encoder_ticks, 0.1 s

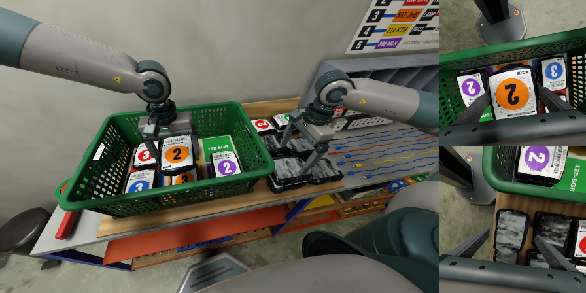R joints 89 82 -79 137 -82 95 -28, 384 -399 174, 1 3 -100, 99 -13 0, 128. L joints 124 14 -116 116 -65 62 79, 475 6 208, 0 -2 -100, 14 99 -2, 114. Torso joints 629. Base. Head -18 46. Camera 131 -27 595, 66 -22 -72, -31 -95 0
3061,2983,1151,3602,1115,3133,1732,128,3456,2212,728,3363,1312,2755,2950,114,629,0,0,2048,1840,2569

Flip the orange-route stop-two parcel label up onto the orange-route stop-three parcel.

3050,2979,1142,3614,1091,3136,1747,128,3409,2187,676,3383,1230,2702,3014,104,629,0,0,2048,1842,2569
